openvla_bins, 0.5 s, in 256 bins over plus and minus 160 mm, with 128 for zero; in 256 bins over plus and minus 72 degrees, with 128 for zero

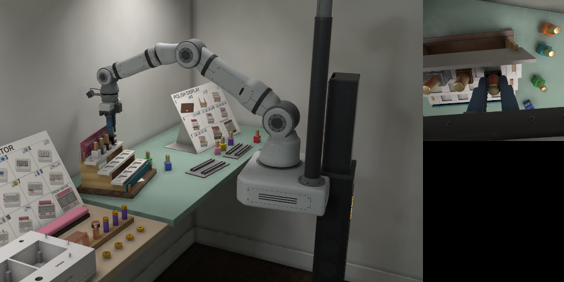R -405 -44 2088, 0 95 31, 23 -30 92, 17. Camera 807, 1 -95 -31

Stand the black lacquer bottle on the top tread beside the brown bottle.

128 138 132 128 128 128 26
